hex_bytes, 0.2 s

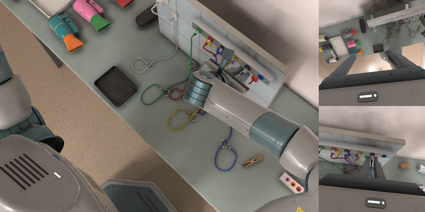R 172 920 461, 50 71 50, 70 0 -71, 16. L -186 629 699, 0 100 0, 63 0 -77, 128. Base. Camera 1185, -7 93 37, 100 7 0

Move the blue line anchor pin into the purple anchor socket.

7A48017A8800800800D15805802801800800800000800800800
